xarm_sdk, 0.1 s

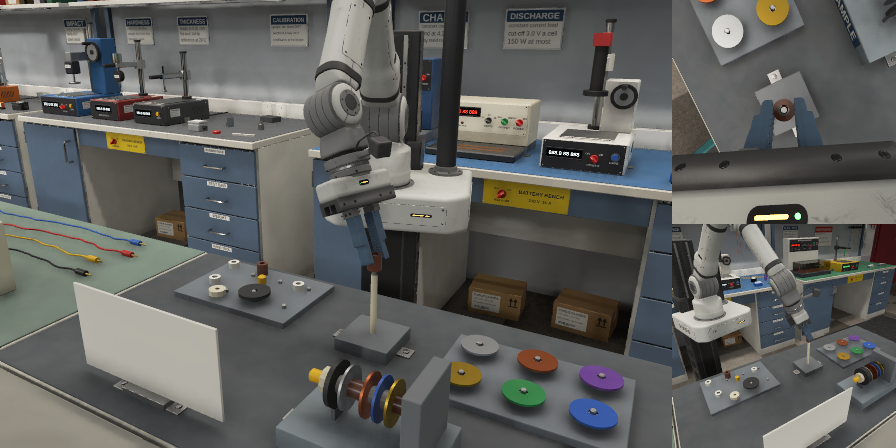R 635 88 153, 24 34 -91, 81 -59 0, 20. Base. Camera 1400 226 466, -92 -23 -32, -25 97 0
arm.set_servo_cartesian([635.3, 88.4, 152.5, -179.7, -24.8, 53.6])
arm.set_gripper_position(158)
base.move(0.0, 0.0, 0.0)

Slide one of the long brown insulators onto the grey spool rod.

arm.set_servo_cartesian([635.5, 88.6, 116.1, -179.8, -24.8, 53.6])
arm.set_gripper_position(119)
base.move(-0.2, 0.0, 0.0)
